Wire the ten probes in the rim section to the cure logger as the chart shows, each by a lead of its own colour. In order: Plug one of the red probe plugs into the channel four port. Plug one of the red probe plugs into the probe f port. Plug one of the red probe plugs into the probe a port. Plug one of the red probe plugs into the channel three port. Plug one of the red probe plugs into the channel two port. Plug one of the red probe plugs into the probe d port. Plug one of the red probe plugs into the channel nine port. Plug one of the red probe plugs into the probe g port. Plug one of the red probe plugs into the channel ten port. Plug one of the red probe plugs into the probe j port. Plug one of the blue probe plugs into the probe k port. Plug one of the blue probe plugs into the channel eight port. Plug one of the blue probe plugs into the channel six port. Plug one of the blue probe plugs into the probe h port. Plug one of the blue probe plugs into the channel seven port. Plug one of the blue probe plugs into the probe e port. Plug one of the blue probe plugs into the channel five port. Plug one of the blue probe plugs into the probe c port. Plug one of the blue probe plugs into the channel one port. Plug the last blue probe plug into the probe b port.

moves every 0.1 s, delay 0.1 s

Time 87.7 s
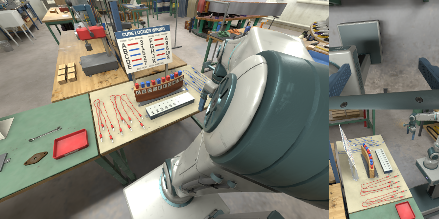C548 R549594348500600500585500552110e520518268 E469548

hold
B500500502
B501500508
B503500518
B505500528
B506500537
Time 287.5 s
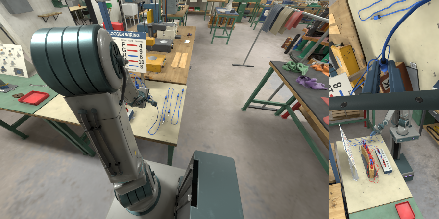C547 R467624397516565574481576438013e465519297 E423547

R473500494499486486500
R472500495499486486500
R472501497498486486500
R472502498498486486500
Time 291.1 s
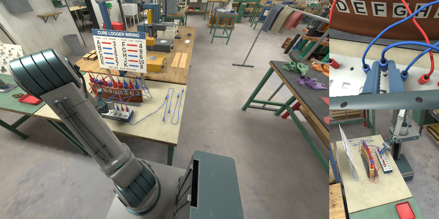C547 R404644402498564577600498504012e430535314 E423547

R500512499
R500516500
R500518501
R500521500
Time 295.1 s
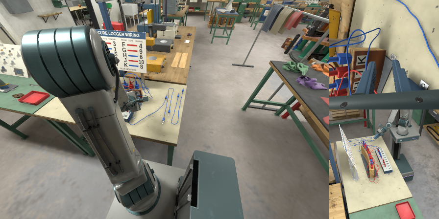C547 R459628394513566574520571433026e463520298 E423547

R527494511502514513503
R526495514502514513500
R524496517503514513500
R523497520503514514500
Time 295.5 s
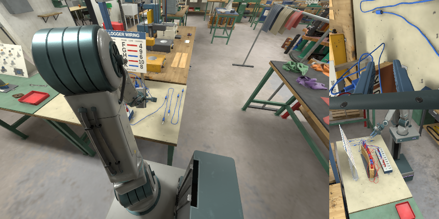C547 R470625400515566573491575434029e465520300 E423547

R521498521502514514500
R519499523502514513500
R517499525503514513500
R516500526503514513500
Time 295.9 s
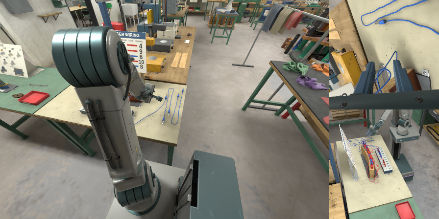C547 R479625410517567572463572441029e467522307 E423547

R516500526503513514503
R514500527503513514500
R515501526503514513500
R514501527503513513500
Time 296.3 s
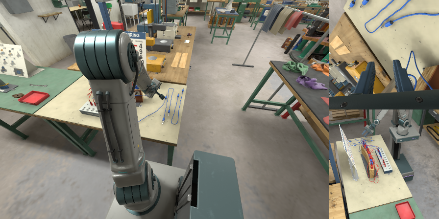C547 R485625421518568571439564454029e468525316 E423547

R515501526503513514500
R516501526503513514500
R515503526503513514500
R514505526502513514500
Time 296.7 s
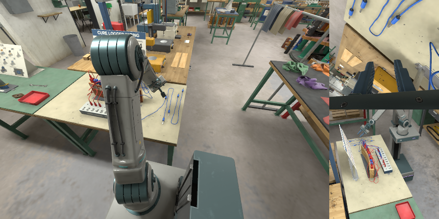C547 R492626432517569571419551470032e471530324 E423547

R515509524502513514500
R512514521503513514500
R512519517503514514500
R510523514503513514500
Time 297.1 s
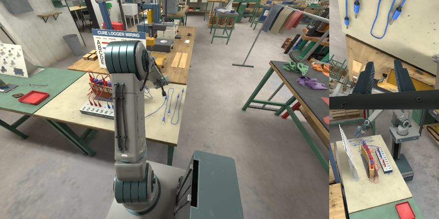C547 R497632441516570569406533489032e474536334 E423547

R505526510503513514500
R505527506503513514500
R503527503502512513500e540517510
R502527501502511513500e538518509
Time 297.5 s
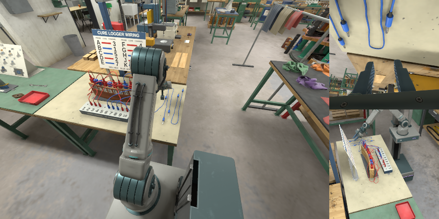C547 R500643445515571569401514508032e489542340 E423547

R501525500502510511500e532517508
R499522500502507509500e526516507
R499516500501504505500e517512505
Re508506502
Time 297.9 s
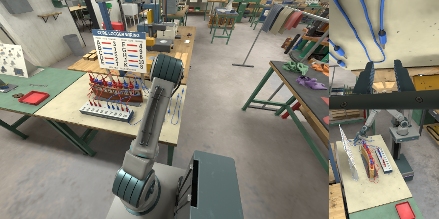C547 R500653445514571569402501519032e499549343 E423547

hold
hold
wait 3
R500501499
hold
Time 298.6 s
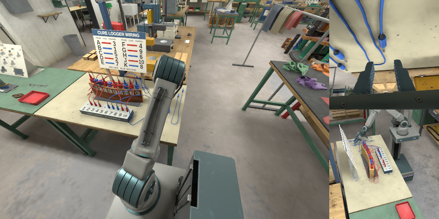C547 R500653445514571569402501519032e500549343 E423547

hold
hold
R500507500501500500489
R501515500
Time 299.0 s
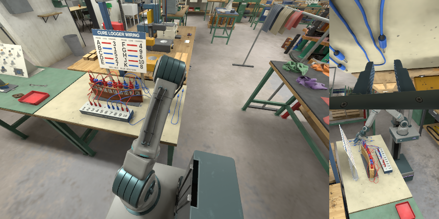C547 R500654445514571569402501519021e502550343 E423547

R502520500
R500518501
R500514500
R500511500
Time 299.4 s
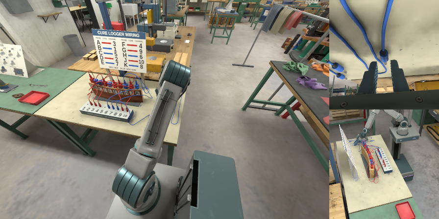C547 R500662445514571569402501519021e506556346 E423547

R500506500
hold
hold
R500500500500500500480
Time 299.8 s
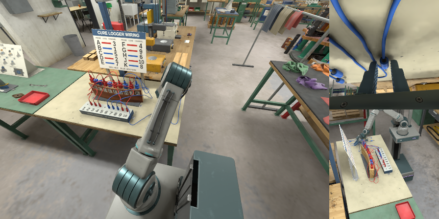C547 R500664445514571569402501519021e507557347 E423547

R500500500
hold
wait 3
R500488500500498499500
R500475500500496496500
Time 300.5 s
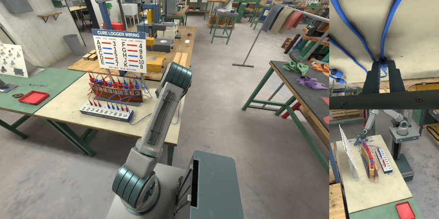C547 R500663445514571569402501519013e506556346 E423547

R499467499499492492500
R498465499499488489500
R499465500499487487500
R499465500499487486500
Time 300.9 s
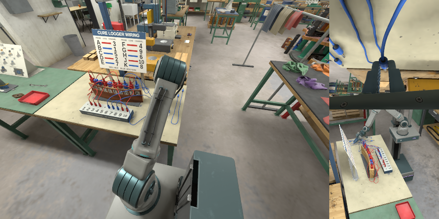C547 R500649444513570571401513506013e497546340 E423547

R497465500499486486500
R496466498498486486500
R496467496498486486500
R493466494499486486500
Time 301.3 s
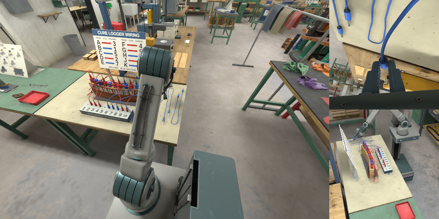C547 R498635444513568572407533485013e485537334 E423547

R491468492499486486500
R489469490499486486500
R486471489499486485500
R486472487499486485500
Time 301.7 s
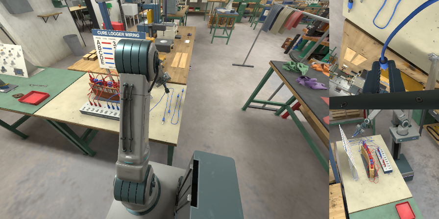C547 R495621440512567574421551467013e476530325 E423547

R484473485499486486500
R483474485499486486500
R482475484498486486500
R480476485499486486500
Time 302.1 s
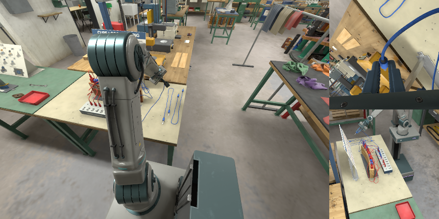C547 R487610434510565575442565451013e467525315 E423547

R478478486499486486500
R476479487499486486500
R472482490499486486500
R470486492499486486500
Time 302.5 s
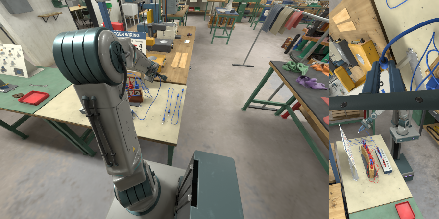C547 R478600428508564576468574441013e461522305 E423547

R468489494499486486500
R466493496499486486500
R465496499499486486500
R465499501499486486500
